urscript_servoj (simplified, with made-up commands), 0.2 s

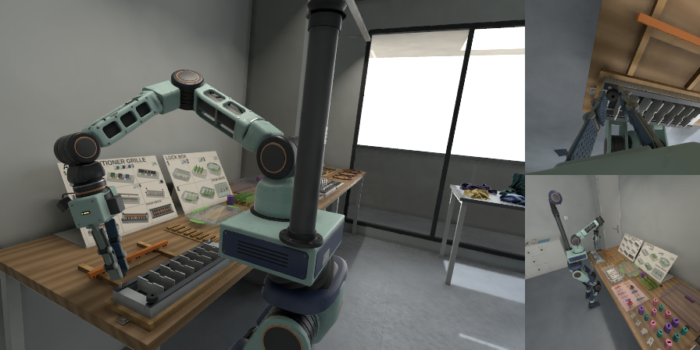R joints 6 62 67 111 -55 70 -124, 309 260 857, -22 -17 -96, 53 -85 3, 24. Torso joints 358. Base. Camera -252 676 1211, 44 -88 -17, -89 -46 8
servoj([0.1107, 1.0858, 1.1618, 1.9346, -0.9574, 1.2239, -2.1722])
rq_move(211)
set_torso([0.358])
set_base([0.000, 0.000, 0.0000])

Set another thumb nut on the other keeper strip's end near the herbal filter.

servoj([0.1094, 1.1115, 1.1625, 1.9290, -0.9652, 1.2291, -2.2339])
rq_move(255)
